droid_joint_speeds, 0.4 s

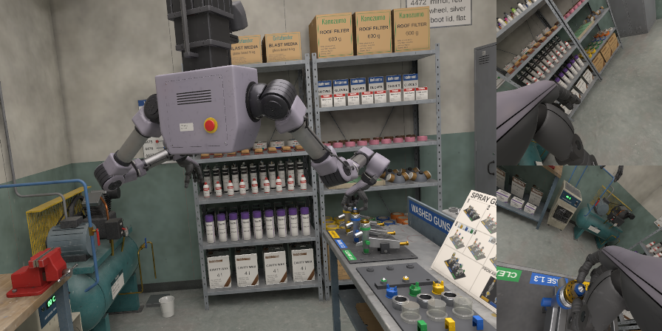R joints 32 20 65 52 -101 -92, 529 -344 139, 1 -3 -100, 0 100 -3, 13, tips 15 27 108, 23 66 109, 5 43 74, -11 40 66, -27 38 59. L joints -15 48 137 28 -76 34, 401 362 283, 0 0 -100, -100 0 0, 96, tips 15 12 123, 26 -105 124, 5 -106 125, -16 -106 122, -40 -102 103. Torso joints 654. Base. Camera -1134 -683 583, 89 44 -13, 43 -90 -8

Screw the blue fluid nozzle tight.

[0.31, -0.13, -0.50, -0.32, -0.28, -0.82, 0.87, 0.000, 0.000, 0.000, 0.000, 0.000, 0.000, 0.000, 0.000, 0.000, 0.000, 0.000, 0.000, 0.000, 0.000, 0.000, 0.01, -0.01, 0.00, 0.00, -0.01, -0.01, 0.00, 0.000, 0.000, 0.000, 0.000, 0.000, 0.000, 0.000, 0.000, 0.000, 0.000, 0.000, 0.000, 0.000, 0.000, 0.000, 0.000, 0.000, 0.000, 0.000]
